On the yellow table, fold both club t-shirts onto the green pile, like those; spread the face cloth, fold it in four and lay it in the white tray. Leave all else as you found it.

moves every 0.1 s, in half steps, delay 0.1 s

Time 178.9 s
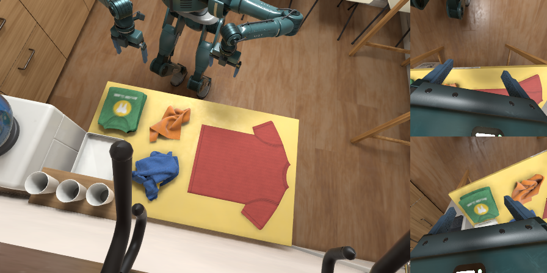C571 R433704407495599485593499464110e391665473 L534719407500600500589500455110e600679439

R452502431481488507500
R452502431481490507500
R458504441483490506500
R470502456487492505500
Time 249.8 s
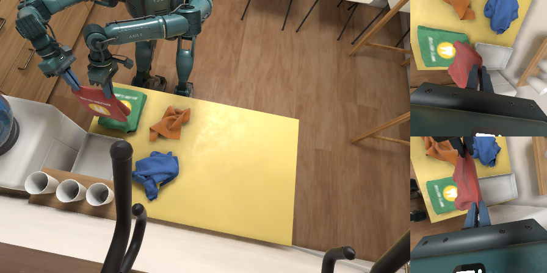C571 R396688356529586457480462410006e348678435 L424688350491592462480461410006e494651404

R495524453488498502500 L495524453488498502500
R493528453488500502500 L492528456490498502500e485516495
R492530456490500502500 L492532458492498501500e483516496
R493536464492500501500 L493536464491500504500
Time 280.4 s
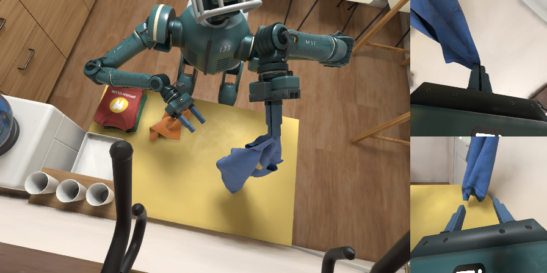C571 R506699328567525430445453431062e402707390 L548623294509542410551420467002e606634366

R520504490515512488496 L501504497500490500500
R518504491515512488500 L501502497500490500500
R518502491515512490500 L501502497500490500500
R520502490515514490500 L500502496500490500500
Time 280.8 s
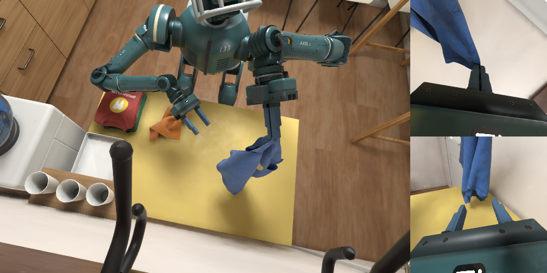C571 R510700326562528427435466432058e408711384 L548624293516543411553420471002e604633366

R518504491515514488496e529504474 L502504495500492500500
R519504493515512488500e527502477 L503504497500492500500
R519502493514512491500e529506476 L501502497500490500500
R518504491514512491500e532508477 L499502498499490498500
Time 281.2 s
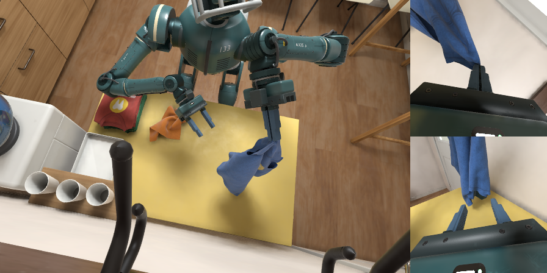C571 R514701324557531424426480436054e415712378 L549625292522543412555420475002e601632365

R518504491515512488497e533510479 L501504497499490498500
R518504491515512488500e533510481 L501504497498490501500
R516504492514512491500 L500502496498492501500
R513504495510508492500 L501502497500494500500
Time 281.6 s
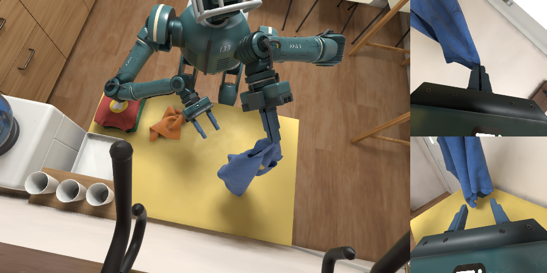C571 R519701322552536423419495442051e424714372 L549626292529542414556420480002e597631364

R509502496507506495500 L502502499500494500500
hold
L500500500500500500500
R500500500500500500500
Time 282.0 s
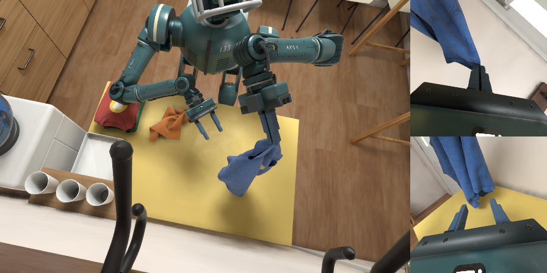C571 R520702321551538422416500445051e426715371 L549626291532542415557420482002e596631364

hold
hold
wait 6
R506502493500500500497
R511504483500500500494
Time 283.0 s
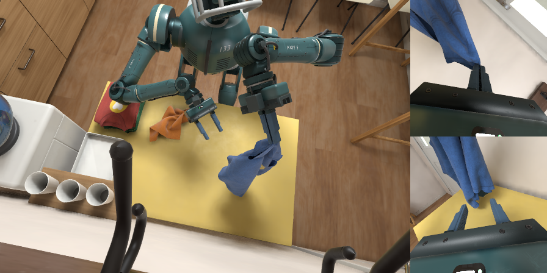C571 R520702321551538422416500445051e426715371 L549626291532542415557420481002e597631364

R518506474
R525508469500500500496
R528510466
R525510465
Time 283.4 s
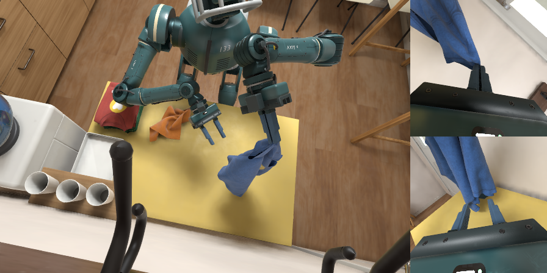C571 R525704315551538422416500445041e430715369 L549626291532542415557420481002e597631364

R525510465
R523512465500500500497
R524512467
R524510467
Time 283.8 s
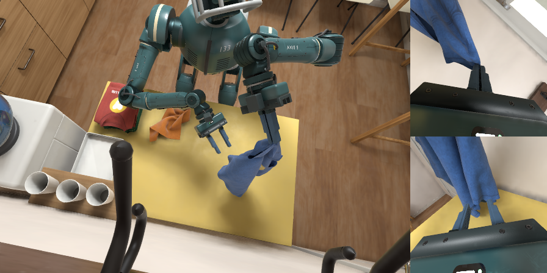C571 R530706307550538422416500445038e436715367 L549626291532542415557420481002e597631364

R517510472
R512508480
R505504492
hold
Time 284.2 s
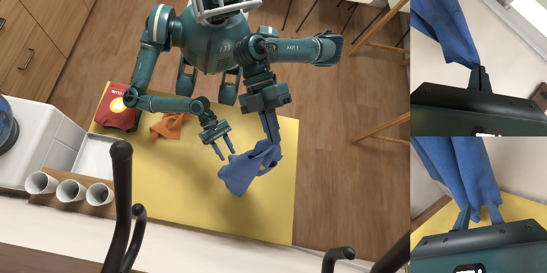C571 R534708302551538422416500445038e440716365 L549626291532542415557420481002e597631364

R500500500
hold
R500500500500500500490
hold
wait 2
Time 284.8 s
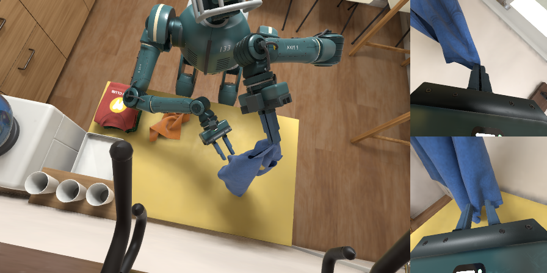C571 R534708302551538422416500445028e440716365 L549626291532542415557420481002e597631364

R500500500500500500491
hold
hold
hold
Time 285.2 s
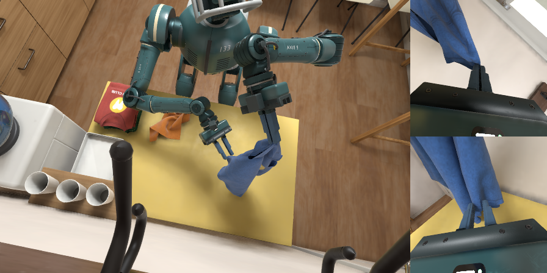C571 R534708302551538422416500445019e440716365 L549626291532542415557420481002e597631364

R500500500500500500490
hold
hold
hold
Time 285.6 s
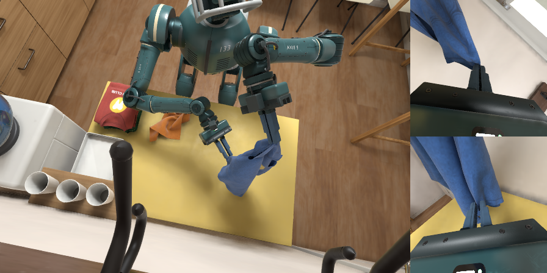C571 R534708301551538422416500445009e440716365 L549626291532542415557420481002e597631364

R500500500500500500495
hold
hold
hold
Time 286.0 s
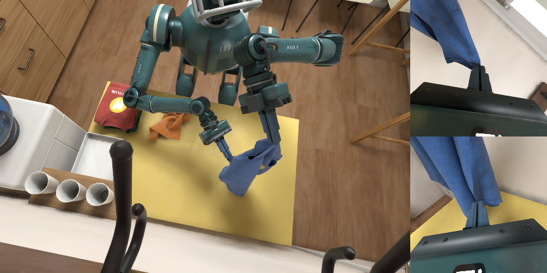C571 R534708301551538422416500445002e440716365 L549626291532542415557420481002e597631364

hold
hold
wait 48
R493496498500500504500 L506500498500504500500
R484492498498500511500 L511498496500508500500
